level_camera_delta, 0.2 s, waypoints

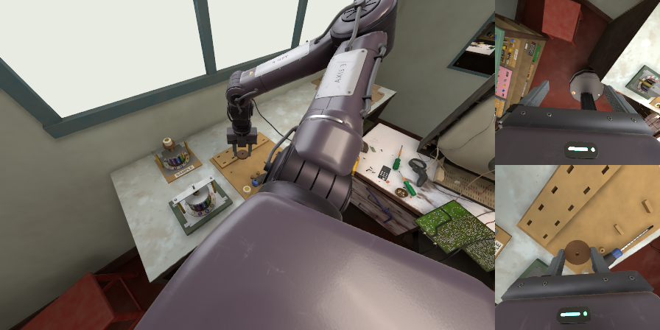R -20 507 482, 0 100 0, 100 0 1, 48. L -474 275 -42, 0 100 0, 45 0 89, 110. Base. Head -63 50. Camera 611, 0 77 64, 100 0 0

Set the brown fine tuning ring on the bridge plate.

R464475460499500500494 L500500500500500500500 B500500500 E500500
